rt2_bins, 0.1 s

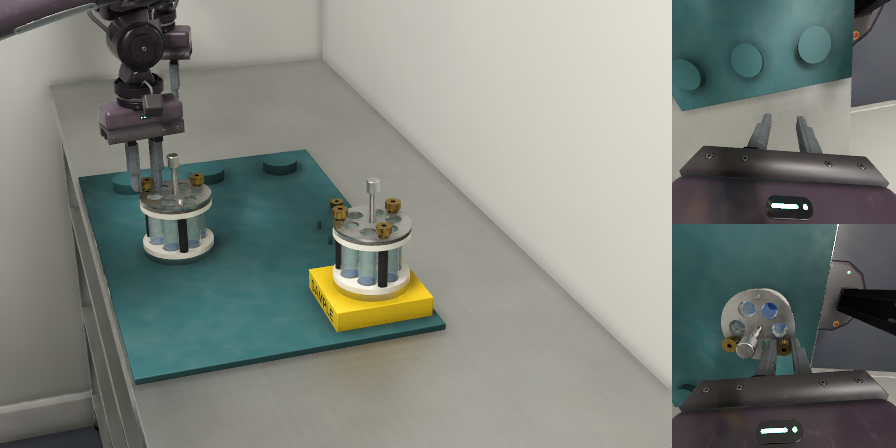R 368 15 118, 0 -1 -100, -99 -15 1, 20. L 449 332 132, 0 0 -100, -96 29 0, 35. Base. Camera 173 -1420 748, 29 85 -44, 95 -32 0

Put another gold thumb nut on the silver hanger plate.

0 128 128 128 128 128 90 255 128 128 128 128 128 128 173 128 128 128
